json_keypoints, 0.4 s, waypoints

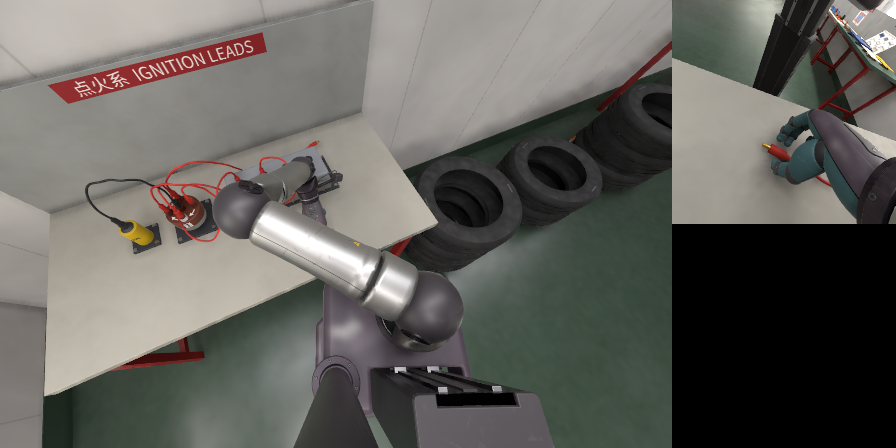R 371 187 20, 2 -16 -99, -99 -14 0, 28, tips 15 26 124, 24 69 125, 6 68 125, -10 40 66, -21 39 60. Base. Camera 4 155 837, 43 -1 -90, -2 -100 0
{"arm": {"points": [368.6, 205.7, 138.0, 394.5, 190.4, 19.4, 347.0, 183.8, 19.6], "thumb": [14.9, 25.5, 124.3], "index": [23.9, 68.5, 125.0], "middle": [6.3, 68.5, 125.2], "ring": [-10.0, 40.0, 65.9], "little": [-21.5, 38.9, 59.6]}, "base": [0.0, 0.0, 0.000]}

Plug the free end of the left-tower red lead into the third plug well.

{"arm": {"points": [368.5, 205.5, 133.8, 391.5, 189.9, 15.2, 350.0, 184.1, 15.3], "thumb": [14.9, 30.5, 124.3], "index": [23.9, 64.5, 125.0], "middle": [6.3, 63.3, 125.1], "ring": [-10.1, 39.9, 65.9], "little": [-21.3, 39.3, 59.8]}, "base": [0.0, 0.1, 0.000]}
